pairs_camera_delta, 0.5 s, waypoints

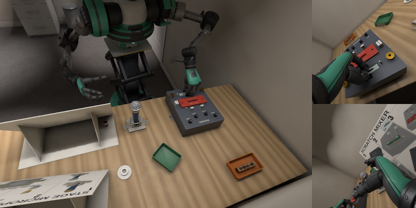R -250 -86 750, 100 -8 -4, 3 76 -65, 96, tips 15 -12 123, 21 106 124, 4 106 125, -13 107 122, -28 104 102. L 183 -71 947, -7 66 74, -32 -72 61, 10, tips 15 -33 124, 24 -53 125, 6 -62 125, -10 -40 66, -21 -39 60. Base. Camera 744, 8 -65 -76

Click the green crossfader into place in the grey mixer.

R: position x=+0 y=+0 z=+0 | L: position x=-1 y=+9 z=+12 rotation rx=+0.3 ry=-0.2 rz=+0.2 grip=-10 thumb thumb_x=+0 thumb_y=-6 thumb_z=+0 index index_x=+0 index_y=-2 index_z=+0 middle middle_x=+0 middle_y=+9 middle_z=+0 ring ring_x=+0 ring_y=+0 ring_z=+0 little little_x=+0 little_y=+0 little_z=+0 | base forward=+0 left=+0 turn_left=+0.0
